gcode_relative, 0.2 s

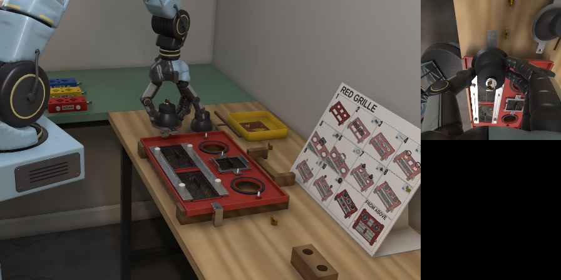R 604 188 86, 0 0 -100, 96 -29 1, 61, tips 0 -43 176, 30 35 178, 0 41 178, -30 95 176. Camera -332 -1118 728, 59 70 -41, 78 -62 6

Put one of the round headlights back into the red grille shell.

G91 G1 X2.6 Y-47.5 Z-0.4 A0.0 B0.0 C0.0 S46.1
